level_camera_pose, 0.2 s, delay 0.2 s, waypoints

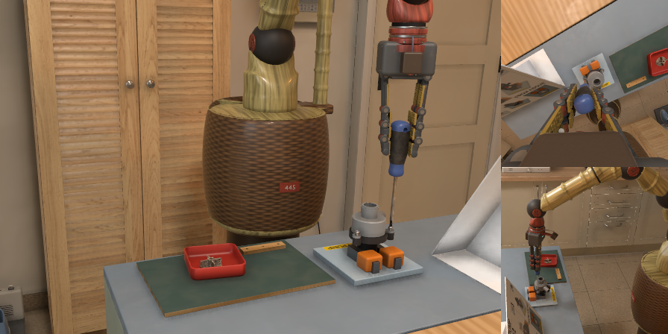R 270 205 962, 1 100 0, -100 1 2, 31. Base. Camera 445, 0 26 97, 100 -2 0
R568551490501600500400501502031 B500500500

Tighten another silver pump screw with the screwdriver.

R567552491500600499438501578021
